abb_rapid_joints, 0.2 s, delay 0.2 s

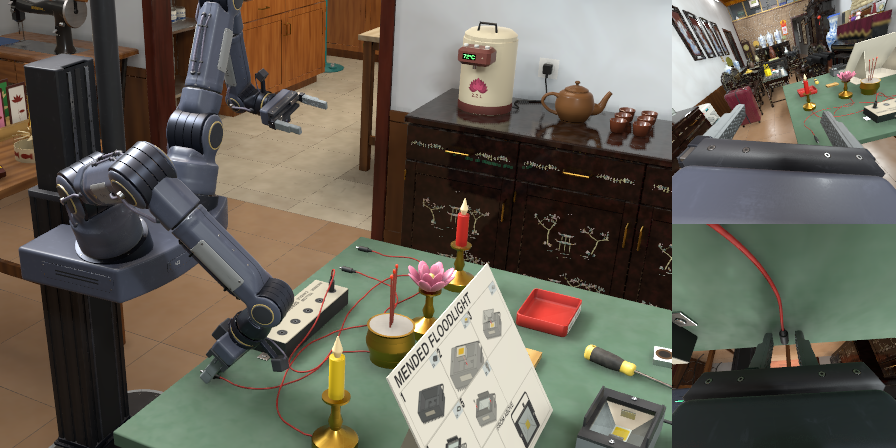R joints 26 58 13 78 146 -81 11, 411 -330 797, -58 5 -82, -8 -100 0, 31. L joints 90 5 -4 131 77 93 3, 264 433 1075, 98 -17 -7, -19 -93 -33, 110. Torso joints 520. Base. Camera 1153 -1553 1722, -35 85 -40, 92 39 2
T_ROB_R: MoveAbsJ [26.4,57.9,12.7,77.8,146.0,-80.6,11.0], vmax, fine, tool0;
T_ROB_R: g_MoveTo 31.4;
T_ROB_L: MoveAbsJ [90.3,5.2,-3.8,130.9,76.6,93.3,3.3], vmax, fine, tool0;
T_ROB_L: g_MoveTo 110.0;
Set_torso [519.8];
Set_base [0.0,0.0,0.0];

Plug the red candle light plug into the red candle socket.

T_ROB_R: MoveAbsJ [26.5,58.2,12.6,77.6,145.9,-80.4,11.0], vmax, fine, tool0;
T_ROB_R: g_MoveTo 0.3;
Set_base [0.2,-0.1,0.0];
